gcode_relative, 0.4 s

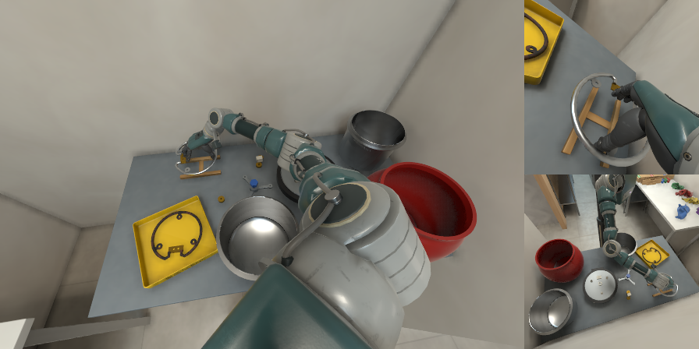R 638 -270 90, 5 5 -100, 67 74 7, 94, tips 16 -4 125, 21 104 125, 4 106 126, -12 107 121, -28 104 103. Base. Head -48 56. Camera 103 -58 733, 37 -41 -83, -74 -67 0

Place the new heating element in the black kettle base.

G91 G1 X-63.1 Y-30.6 Z34.0 A-0.1 B-0.2 C11.9 S96.0
M100 (thumb) 0.9 -1.4 -1.4
M100 (middle) 0.0 -0.8 -0.9
